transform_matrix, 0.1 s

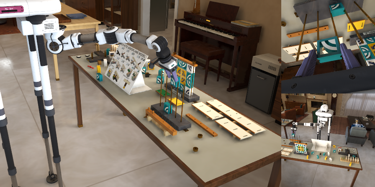R 722 -565 276, 43 0 -90, 0 100 0, 53. Base. Camera -172 -1788 883, 45 79 -43, 87 -49 2
matrix: -0.904 -0.002 0.428 0.722 -0.002 1.000 0.001 -0.565 -0.428 0.000 -0.904 0.276; gripper: 0.053
base: 0.000 0.000 0.000

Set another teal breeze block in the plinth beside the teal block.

matrix: -0.904 -0.002 0.428 0.721 -0.002 1.000 -0.001 -0.565 -0.428 -0.001 -0.904 0.243; gripper: 0.043
